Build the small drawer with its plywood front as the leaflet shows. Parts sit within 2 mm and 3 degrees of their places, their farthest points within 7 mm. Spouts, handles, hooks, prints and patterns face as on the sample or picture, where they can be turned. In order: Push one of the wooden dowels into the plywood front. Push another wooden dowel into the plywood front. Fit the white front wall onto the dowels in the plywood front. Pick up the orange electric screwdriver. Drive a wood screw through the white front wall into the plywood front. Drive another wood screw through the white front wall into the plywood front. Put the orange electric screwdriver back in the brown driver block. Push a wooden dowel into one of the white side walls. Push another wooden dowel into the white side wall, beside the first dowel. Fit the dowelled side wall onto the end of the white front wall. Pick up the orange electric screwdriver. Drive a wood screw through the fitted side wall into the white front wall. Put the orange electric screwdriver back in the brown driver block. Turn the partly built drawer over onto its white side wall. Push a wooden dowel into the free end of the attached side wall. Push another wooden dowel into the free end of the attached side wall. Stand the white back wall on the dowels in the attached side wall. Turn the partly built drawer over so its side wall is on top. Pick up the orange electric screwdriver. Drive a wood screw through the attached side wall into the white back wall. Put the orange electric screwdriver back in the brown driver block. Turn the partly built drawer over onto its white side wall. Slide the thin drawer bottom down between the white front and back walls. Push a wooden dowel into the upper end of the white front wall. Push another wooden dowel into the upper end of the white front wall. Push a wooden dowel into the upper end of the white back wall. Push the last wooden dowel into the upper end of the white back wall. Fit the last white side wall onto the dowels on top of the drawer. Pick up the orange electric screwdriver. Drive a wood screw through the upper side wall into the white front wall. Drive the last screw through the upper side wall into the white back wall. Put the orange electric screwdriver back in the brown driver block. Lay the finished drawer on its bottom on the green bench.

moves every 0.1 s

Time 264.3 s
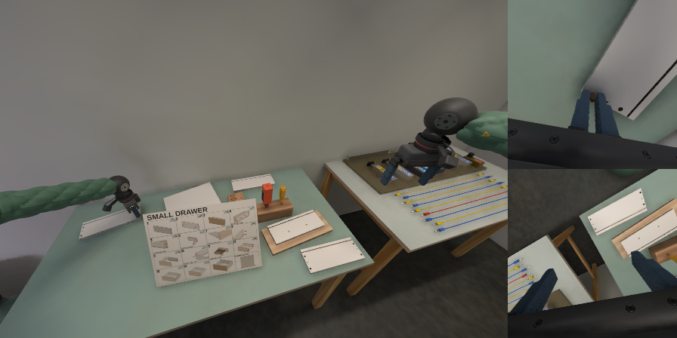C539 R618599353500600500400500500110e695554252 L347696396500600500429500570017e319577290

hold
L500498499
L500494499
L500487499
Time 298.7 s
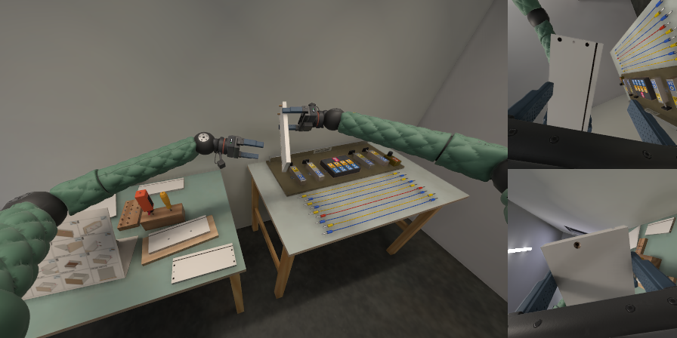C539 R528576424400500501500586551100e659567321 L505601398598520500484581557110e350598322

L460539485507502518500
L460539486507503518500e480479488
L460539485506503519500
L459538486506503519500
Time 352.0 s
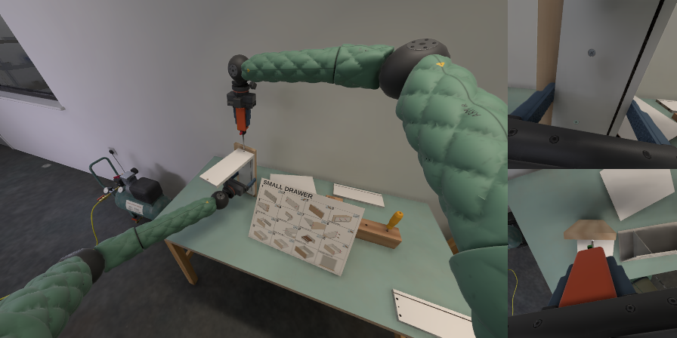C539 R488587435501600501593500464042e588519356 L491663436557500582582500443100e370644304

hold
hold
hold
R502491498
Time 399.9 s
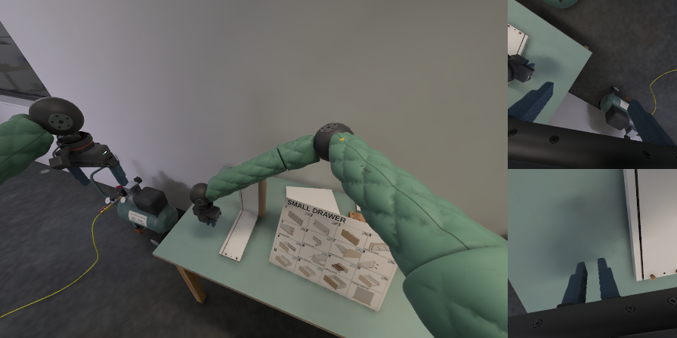C539 R451683372502600506594500465017e562569365 L385599352500600500400500500110e313591260

hold
hold
hold
hold
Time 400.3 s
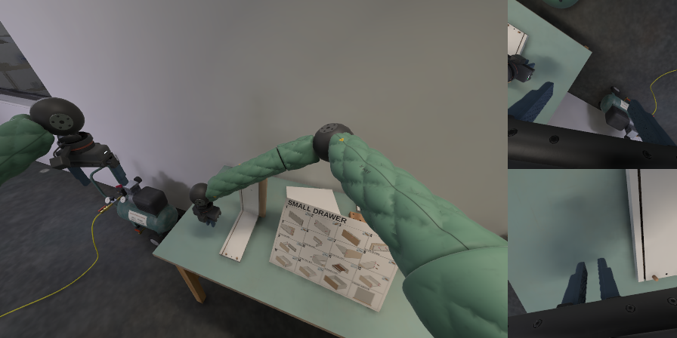C539 R451684372502600506594500465017e563569364 L385599352500600500400500500110e314591259

R509493498500502500540
R518488498499503499540
R529482498499505497540 L501499499
R538476497499508496540
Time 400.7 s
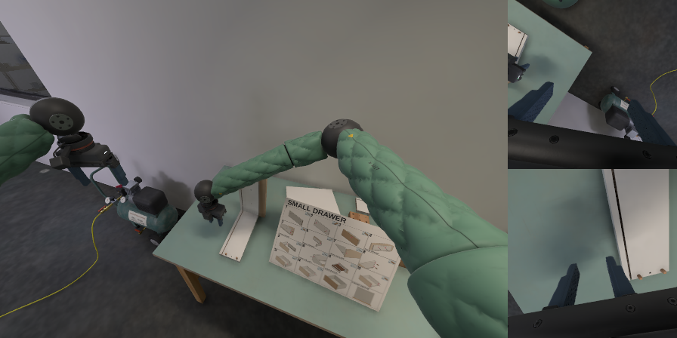C539 R460678372505600504592497460051e568566365 L385599352500600500400500500110e314591259

R545471497499509496540
R547471496498509495540e531477498
R550469496498510495531
R548469496499510495500
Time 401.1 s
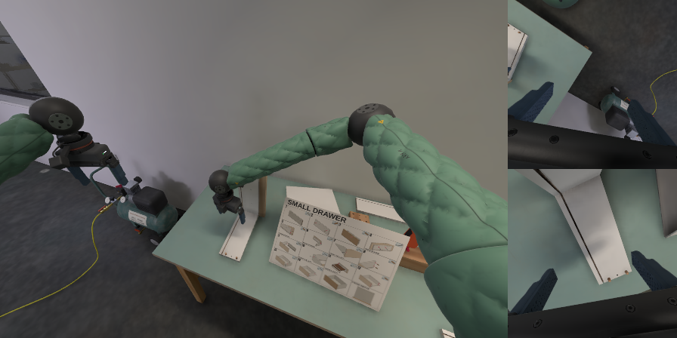C539 R479666371512599501585491447110e584555364 L385599352500600500400500500110e314591259

R548469496499510495500
R549469496499510494500
R549470497499509494500e530477491
R550469497499509494500e530476489
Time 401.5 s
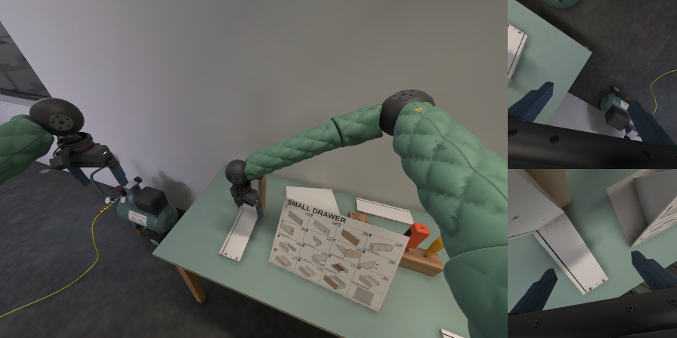C539 R499654369520598498576484437110e600545359 L384600352500600500400500500110e313591259

R549469497500510494500e533477487
R550469495500510494500e534480485
R548469496500509495500e532480484
R548470497500509494500e531480483
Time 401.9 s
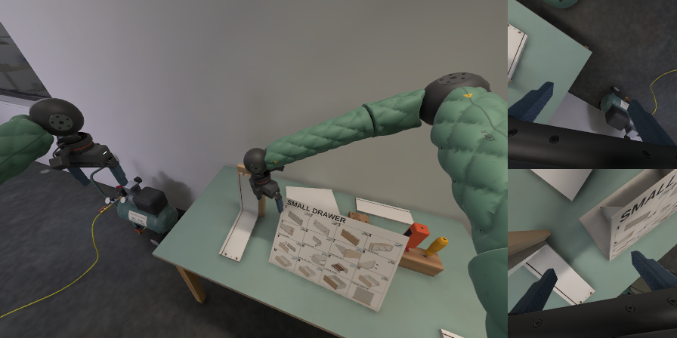C539 R520641368526596495564479427110e616534352 L384599352500600500400500500110e313590259

R548469497500509494500e529481482
R548469497500509494500e531481480
R550472498501510494500e530484479
R552477499501510493500e529488479
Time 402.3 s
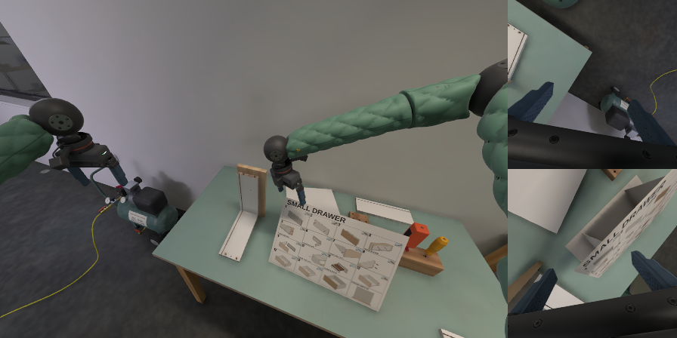C539 R540629368534594492552475418110e631525342 L384599352500600500400500500110e313590259

R554484502501510493500e527492480
R556492505501511492500e526495481
R554503508502510492500e520502486
R553510512502510493500e516507489
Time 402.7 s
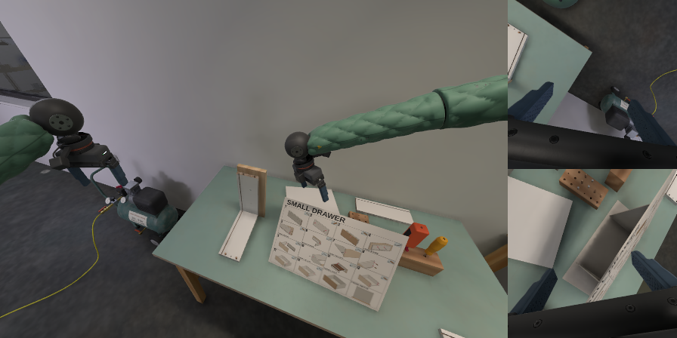C539 R562628371542590488536472411110e643523333 L384599353500600500400500500110e312591259

R551517514502510493500e515514492
R548522514502509493500e517530494
R548526515503508493500e516532495
R547526515503508493500
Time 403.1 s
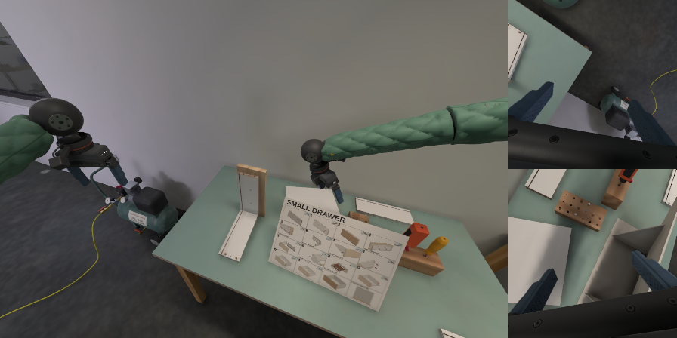C539 R583638377549586485521472406110e652531327 L384599353500600500400500500110e312591259

R546525515503508493500
R546524515503508493500e509524497
R547525515503508493500e509531497
R547525515503508493500
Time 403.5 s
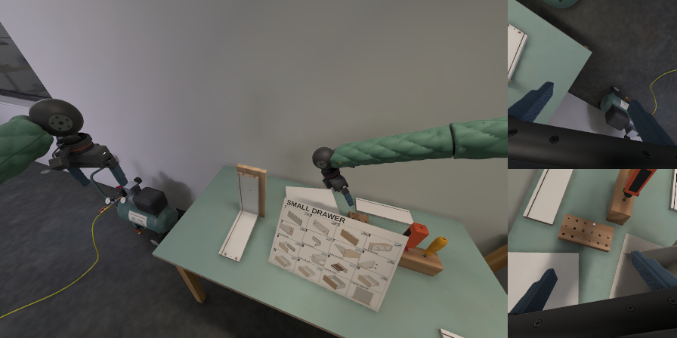C539 R602649384555581481506474404110e657540325 L383600353500600500400500500110e312590259

R548526515504508493500
R546524516504507493500
R546525515504507493500e502529501
R545524515504507493500e502530501 Le504507508
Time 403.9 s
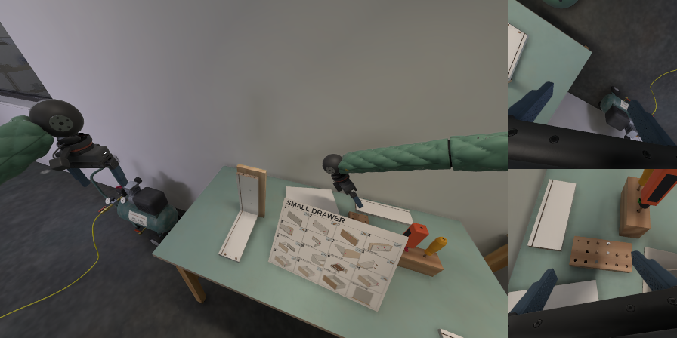C539 R621661391561576478492478403110e660550323 L383600353500600500400500500110e312591258

R547526514504507493500e497523504
R546525516505507492500 Le504511509
R546524517505507492500e495525506 Le504505508
R545524516505506493500e496534504
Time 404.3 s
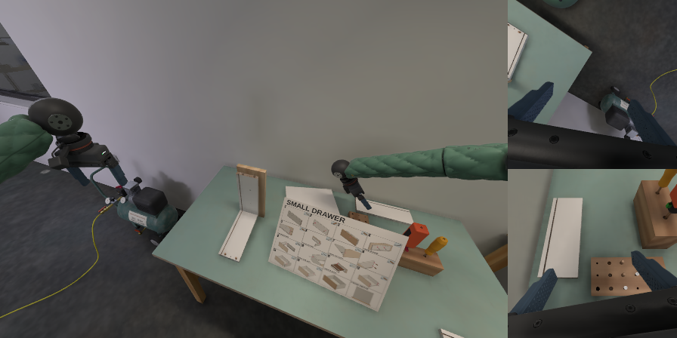C539 R638669397566571476481485403110e660557323 L383599353500600500400500500110e312590258

R547527514504507493500
R546524515505506493500
R545524516505506492500
R544524515505506492500e487533508
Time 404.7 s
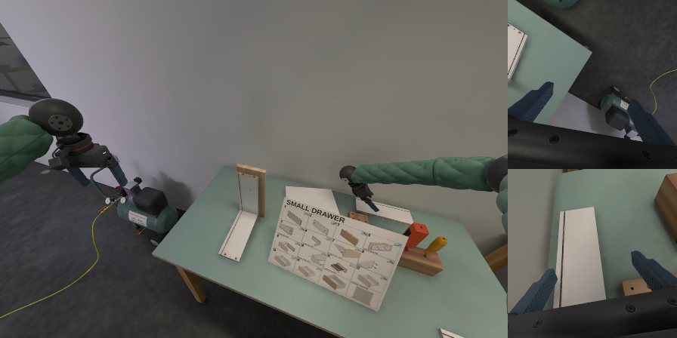C539 R658681404571565473470493405110e658568324 L383599352500600500400500500110e312590258

R536523513505505494500e487535508
R526522508504503496500
R513519505
R504516501501500499500
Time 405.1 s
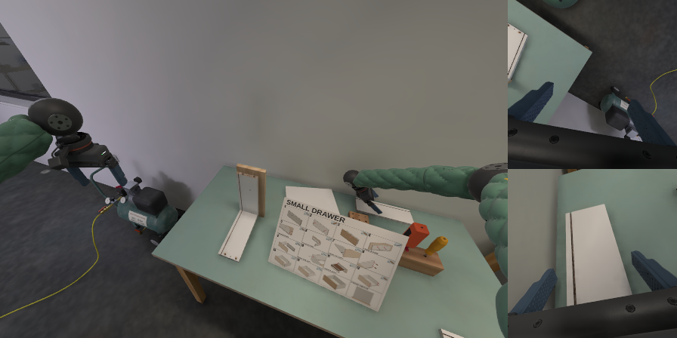C539 R669691408573562472465500406110e655577325 L383599352500600500400500500110e311590258

R500510499
hold
hold
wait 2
R500499499
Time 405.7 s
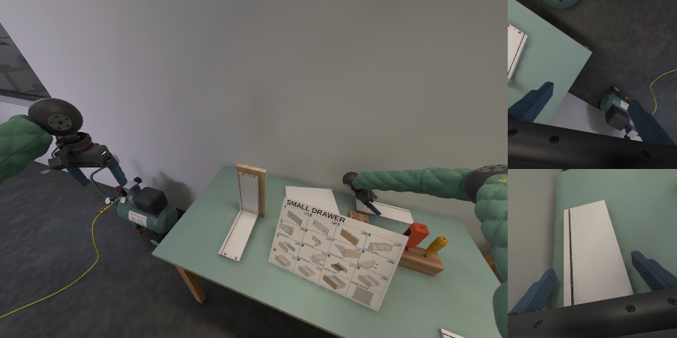C539 R669693408574562473465500406110e654579326 L383599352500600500400500500110e312590258

R499499499
hold
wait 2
R500500499
R501502500
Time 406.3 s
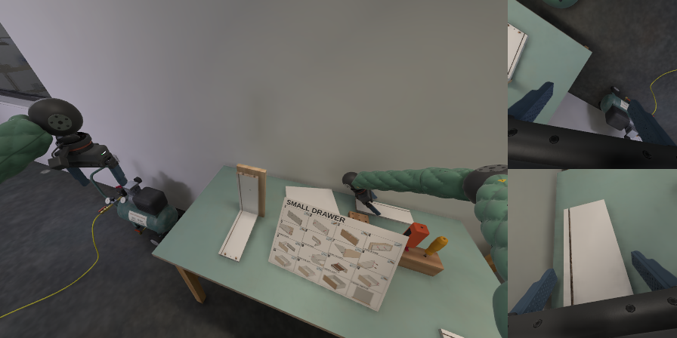C539 R669693408574562473465500406110e654580326 L383599352500600500400500500110e312590258

R501504500
R501505500
R500505500500501500500
R501504500
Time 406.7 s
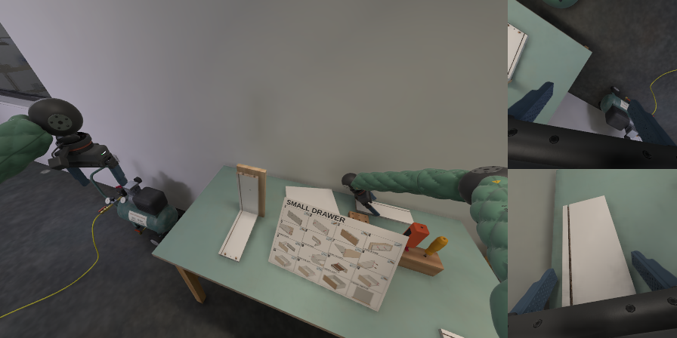C539 R669696409574562472464500407110e652581327 L383599352500600500400500500110e312590258

R501504500
R501504499
R500505499
R500505499
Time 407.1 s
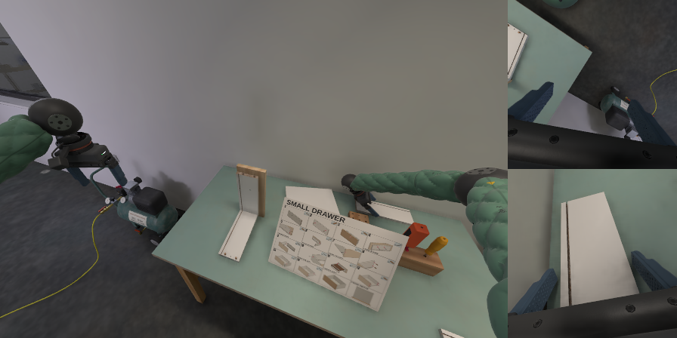C539 R669698409573562472464500407110e651583328 L383599352500600500400500500110e312590258

R500505499
hold
hold
R500498499500500500460
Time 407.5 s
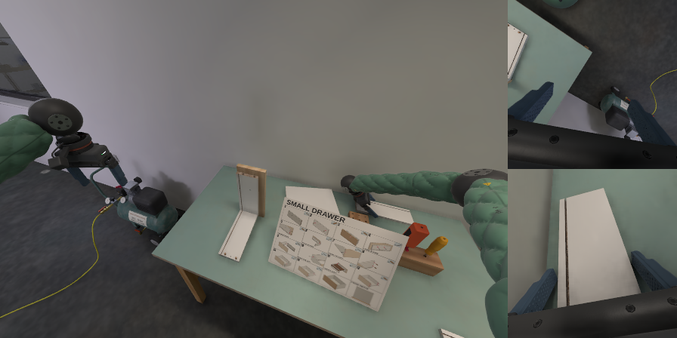C539 R669700409573562472464500407110e650584328 L383599352500600500400500500110e312590258

R500499498500500500460
R500499499500500500460
R501499499500500500460
R501499499500500500490
R501499499500500500490
R501499499500500500490
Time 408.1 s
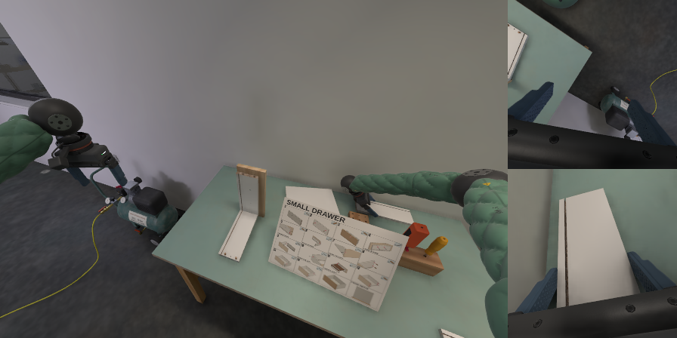C539 R669700409573562472464500407100e650584328 L383599352500600500400500500110e312590258

hold
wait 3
R500490499
R500481499
R501474499
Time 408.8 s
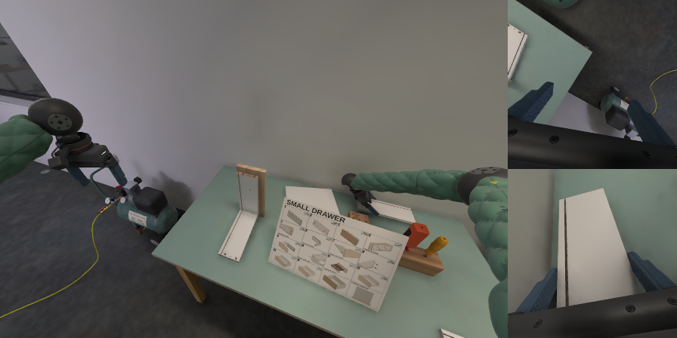C539 R669696409573562472464500407100e652582327 L383599352500600500400500500110e312590258

R499470497
R496466497498499501500e503484501
R491462496497499502500e503481501
R486456494495499503500e505479498
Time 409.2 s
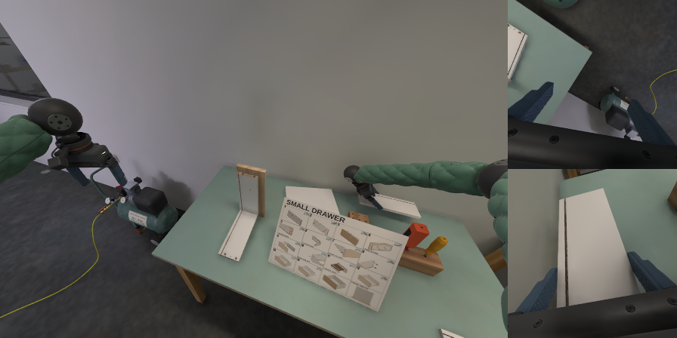C539 R666681408572563471465497406100e657573324 L383599352500600500400500500110e311590258

R483450493495498504500e507476496
R481446493494497505500
R481444492494497506500
R481445491494498506500
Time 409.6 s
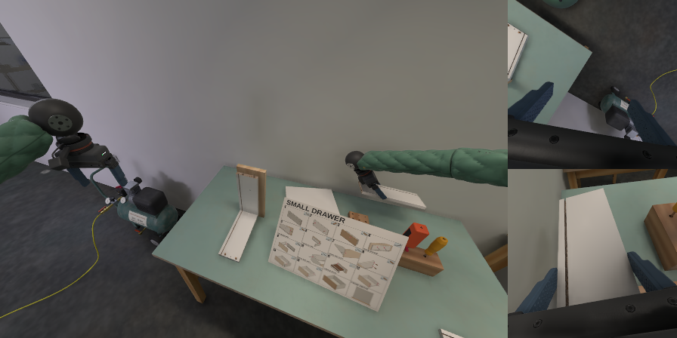C539 R658659405568566469470486406100e663562319 L383600352500600500400500500110e311590258

R481447491494498505500
R481446493494497505500e501479498 Le504507509
R480445493494497505500e501479498
R481446492495498505500e500480499
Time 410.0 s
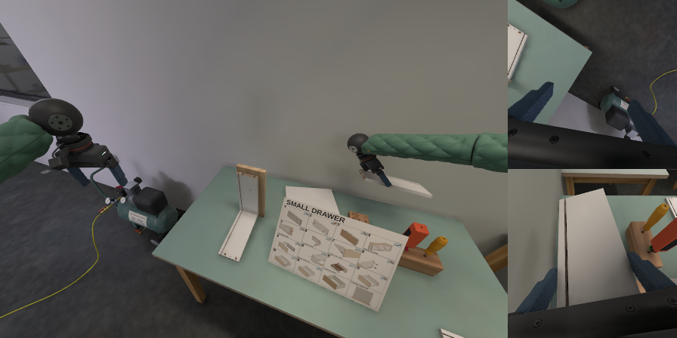C539 R650637402564569466475477406100e667552314 L383599352500600500400500500110e311590258

R481447492495498506500e499482500
R481446492495497506500e496474502
R481445492495497506500e493468504
R480444492495497505500e492468504
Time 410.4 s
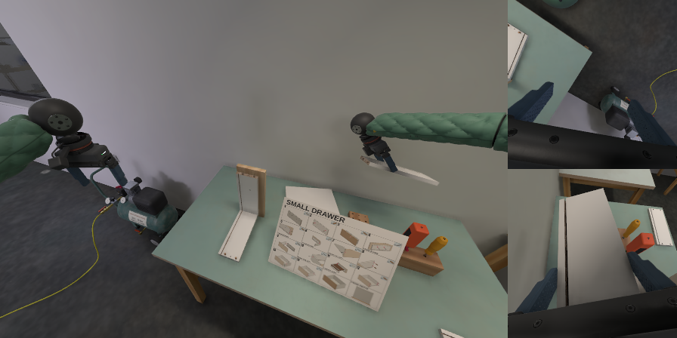C539 R642615399559572464482468407100e668540311 L383599352500600500400500500110e311590258

R480445492495497505500e490467505
R478446492495496506500e489467505
R476447491495496506500e487462504
R470453488494496507500e484463506
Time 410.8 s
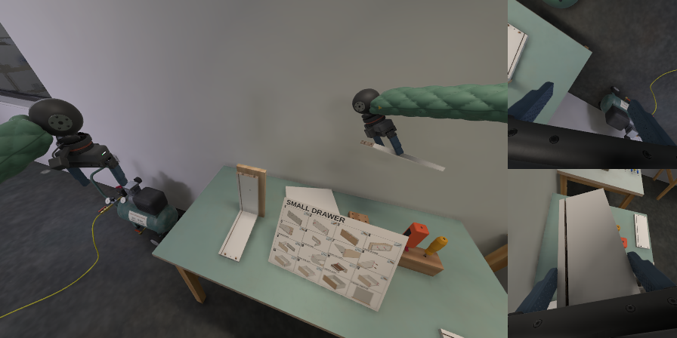C539 R633594396554575462490461409100e666526309 L383599352500600500400500500110e311590258

R464458486494496508500e481463508
R456467484493495510500e482473510
R451476482492494511500e483482512
R447487480492493512500e484491515
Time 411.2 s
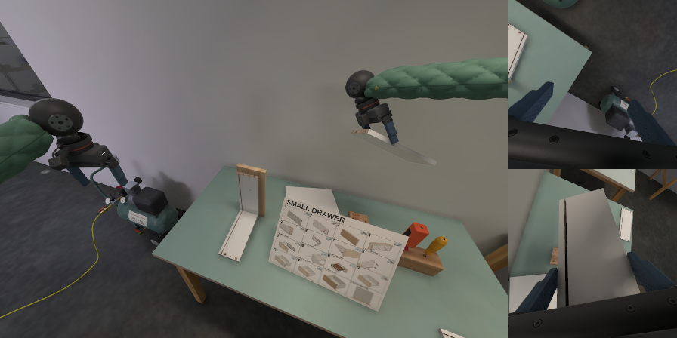C539 R617583390547578459502452412100e662514310 L383599353500600500400500500110e312590259

R446494480493493512500e484496517
R447498480494493512500e484500519
R445499479494493512500e483501520
R445499480494494512500e482501521
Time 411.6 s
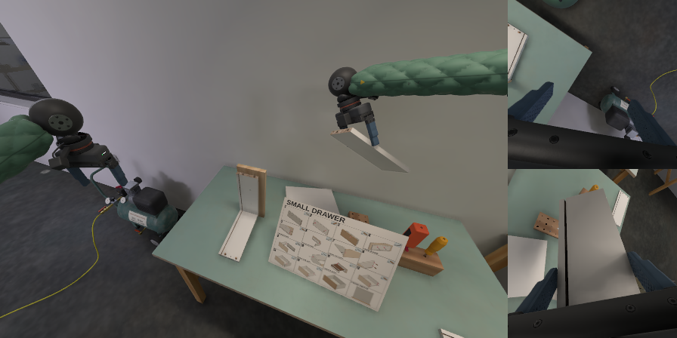C539 R591582381536582455522446419100e658512314 L383600353500600500400500500110e312590258

R446500480494494511500e481503522
R445500480495493512500e480503522
R447499480495493512500e480502521
R446499479495493512500
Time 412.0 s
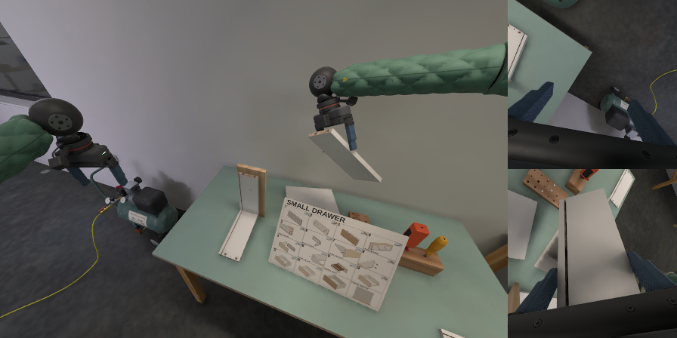C539 R570581374528584453538445425100e652512320 L383599353500600500400500500110e312590258

R446500480496493512500
R446500480496493512500
R446499480496494512500
R445499480497493513500e474505524
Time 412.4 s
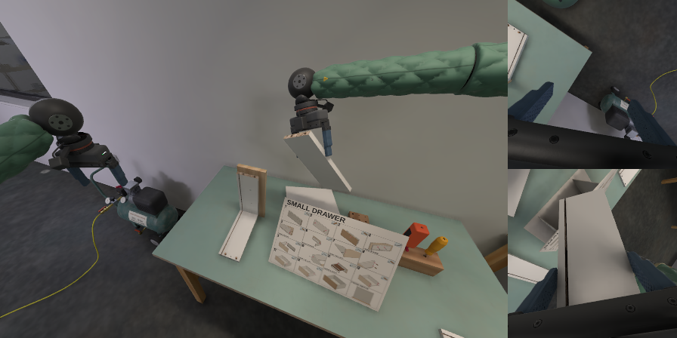C539 R547582365519585450554449433100e645514328 L383599353500600500400500500110e312590259

R446500480497493513500e474506523
R446502480497493513500e473509524
R446507480498493513500
R447514480498493514500
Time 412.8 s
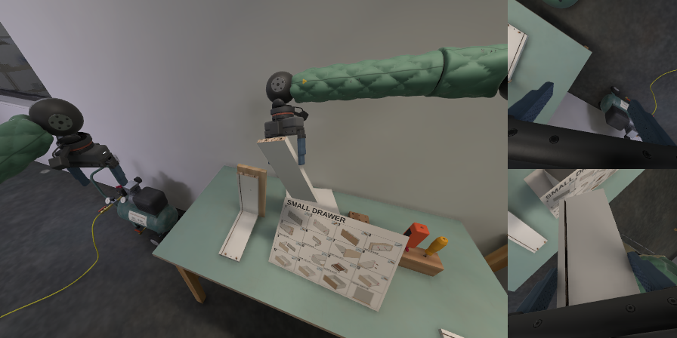C539 R522584356507586449572460443100e636516336 L384599352500600500400500500110e312590259

R451522482498493513500
R455530483499493512500
R460535485499494511500
R464541486499495510500e475532522
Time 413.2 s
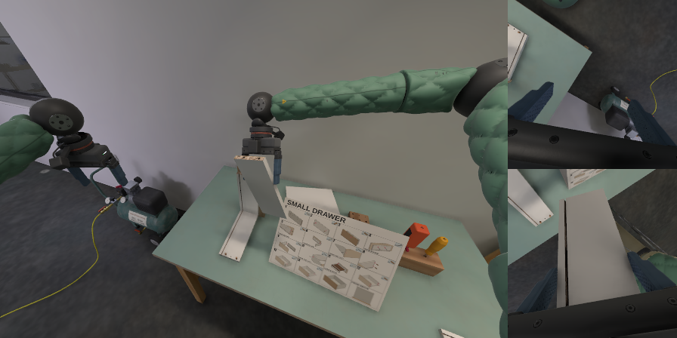C539 R504597350498585447583472451100e627526345 L384599352500600500400500500110e313590259

R467546488500496509500e474535521
R469547489500495509500e476536519
R470547488500495509500
R470546489500496509500
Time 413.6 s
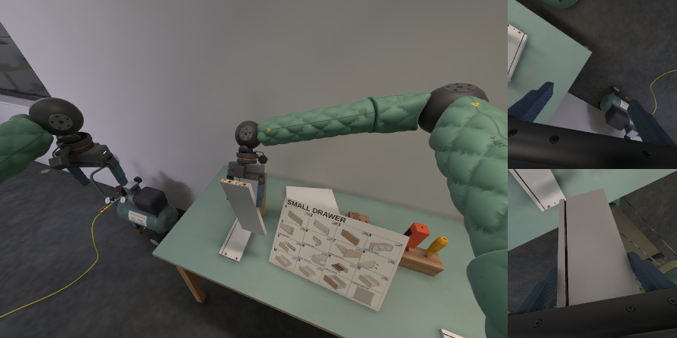C539 R492614346492584447588482457100e618539352 L384599352500600500400500500110e313590259

R470547489501496509500
R471547489501495509500
R471546488501495509500
R474543490501496509500
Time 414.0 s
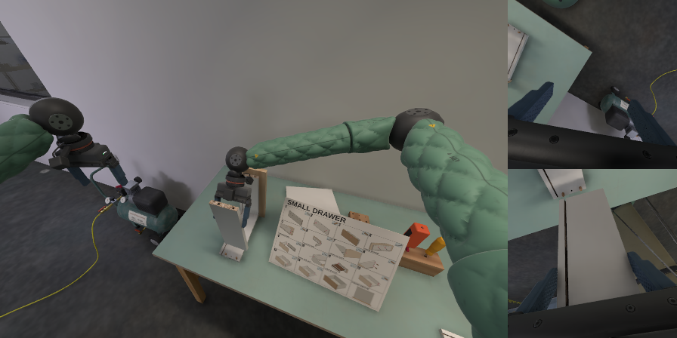C539 R480634342485583447593494463100e610555357 L384599352500600500400500500110e313590259

R479538492501497507500
R488531495
R495522497
R500510500500500501500
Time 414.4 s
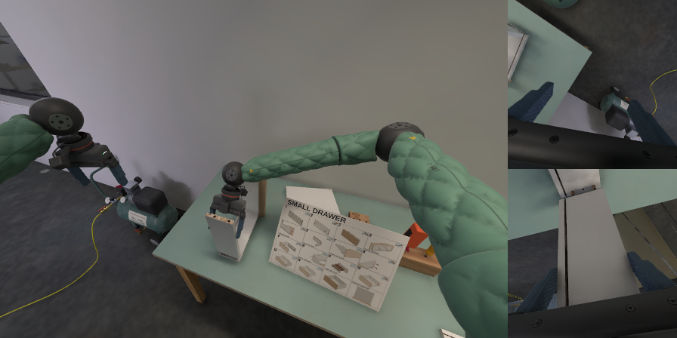C539 R474649340481583447594500466100e605566358 L384599352500600500400500500110e313590259

R501503500
hold
hold
hold
R501503500
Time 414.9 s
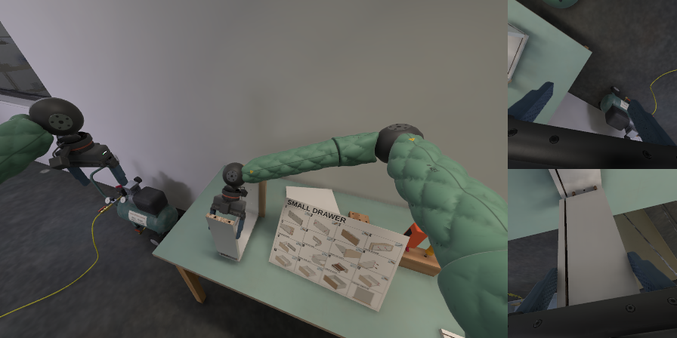C539 R474649340481583447594500466100e605567358 L384599352500600500400500500110e313590259

R501507500
R501507500
R501504499
R502502499
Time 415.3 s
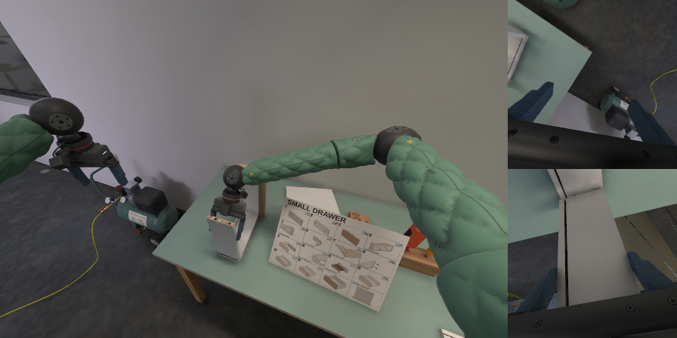C539 R474652340481582447594500466100e605569358 L384599352500600500400500500110e313590259

R501502499
R501501499500500500500
R501500499
hold
hold
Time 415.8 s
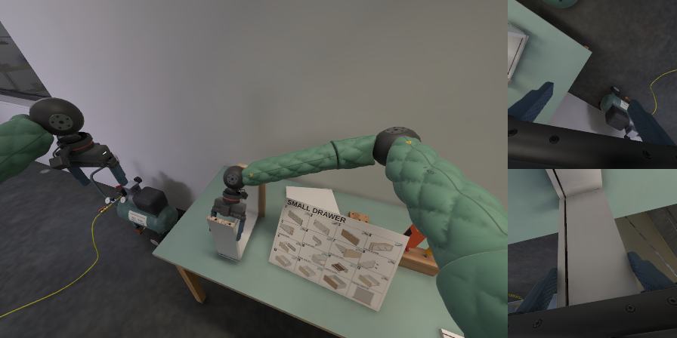C539 R474653341481582447594500465100e605569358 L384599352500600500400500500110e313590259

R501502499
R501504499
R501506499
R501507499
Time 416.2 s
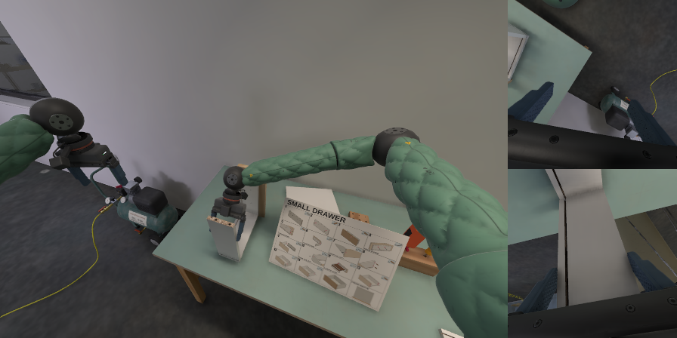C539 R474654341481582447594500465100e604570358 L384599353500600500400500500110e313590259

hold
hold
R501502499
R501499498
R501498498
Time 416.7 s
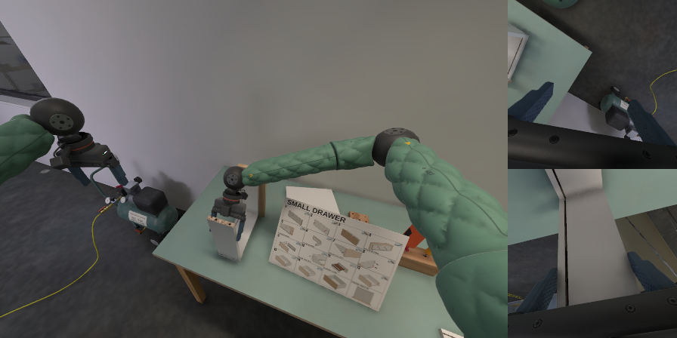C539 R474654341481582447594500465100e604570358 L384599353500600500400500500110e313590260

R501499498500500500510
hold
hold
hold
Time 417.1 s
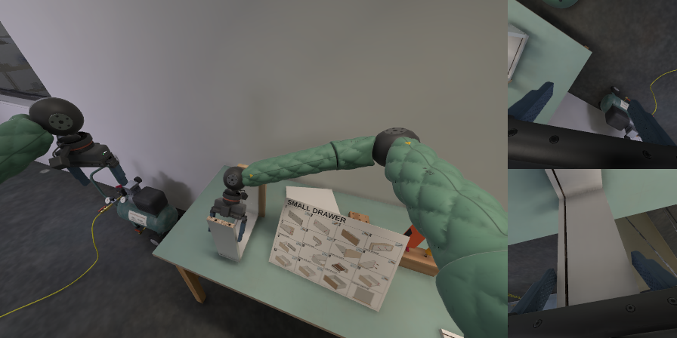C539 R474654340481582447594500465110e604570358 L384599352500600500400500500110e313590259

hold
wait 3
R502498499
hold
R502499499
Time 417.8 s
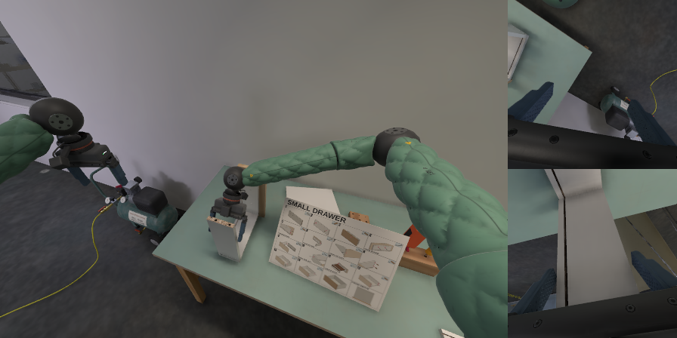C539 R474654340481582447594500465110e605570358 L384599352500600500400500500110e313590259

hold
R501499499
R501497499
R501490498e495494502
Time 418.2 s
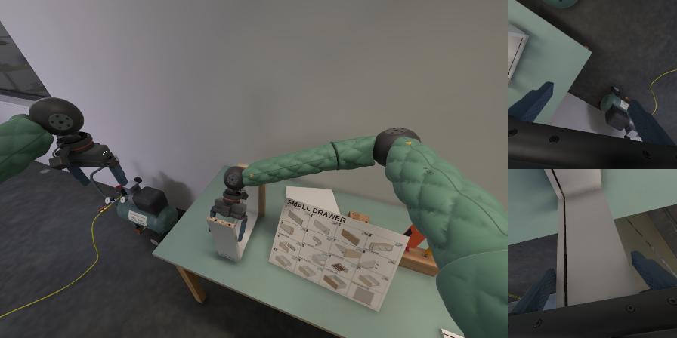C539 R474654340481582447594500465110e605570358 L384599352500600500400500500110e313590259

R501482498e496490502
R500476498
R500474497
R500471497
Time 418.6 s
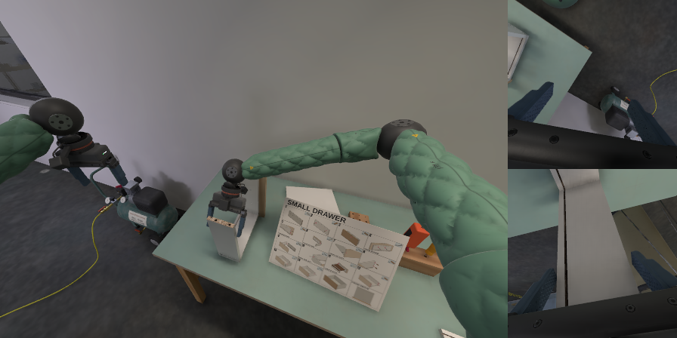C539 R474644340481582447594500465110e605564358 L384599352500600500400500500110e313590259

R501472497
R501472497
R501471497
R500471497
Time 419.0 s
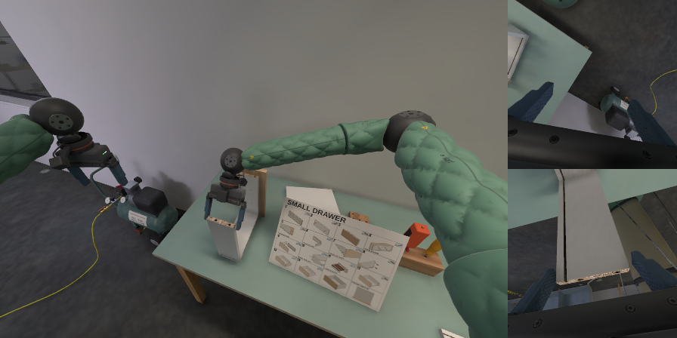C539 R474632339481582447594500465110e607557358 L384599352500600500400500500110e313590259

R500473497501500500500
R501478496503500499500
R502485495506500498460
R502492497511500496460
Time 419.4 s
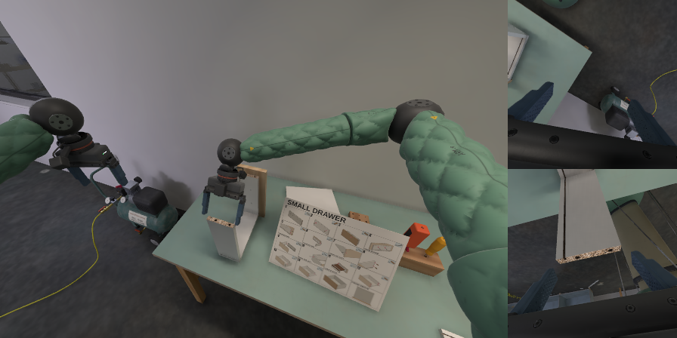C539 R473624338482586452594500465108e607550358 L384599352500600500400500500110e313590259

R502495499516500495460
R502495499518500494460
R503495498518500493468
R503496498518500493500
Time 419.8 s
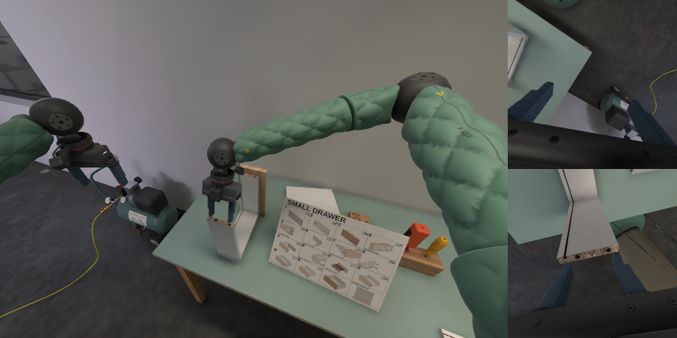C539 R474623338491597476594500465047e601535358 L384599352500600500400500500110e313590259

R503496498518500494500
R502496498517499494500e473468500
R503498499516500494500e471470499
R502501499513500495500
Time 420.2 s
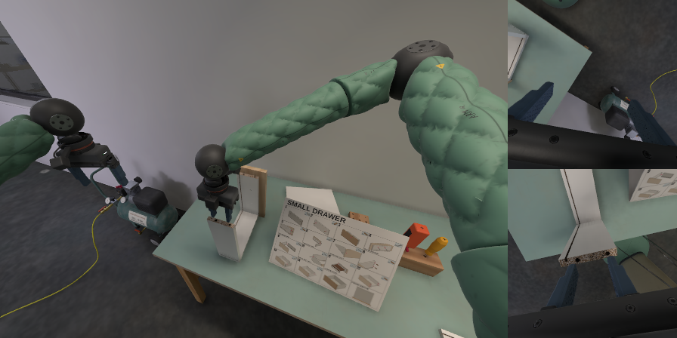C539 R475623338500600500594500465044e591520357 L384600353500600500400500500110e313590259

R503505498509500497500
R502509499505500498500
R502513499
R502510499
